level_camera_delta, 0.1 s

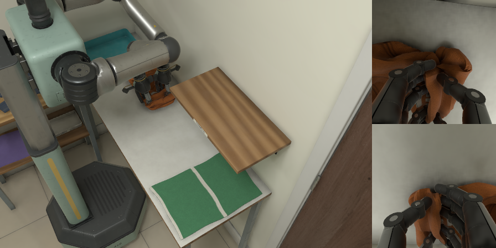R -185 1332 1215, 12 99 1, -51 5 86, 12, tips 0 -12 144, 23 10 146, 0 18 147, -23 13 146. L -98 1335 1271, 2 100 -6, 53 -6 -85, 15, tips 0 13 144, 23 -6 146, 0 -19 147, -23 -9 146. Base. Camera 2130, 1 78 62, 100 -1 0

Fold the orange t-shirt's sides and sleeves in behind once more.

R503500493501502499545t500474501i500522501m500519500r500527500 L504501491500502499544t500528501i500467500m500481500r500469500 B500500500
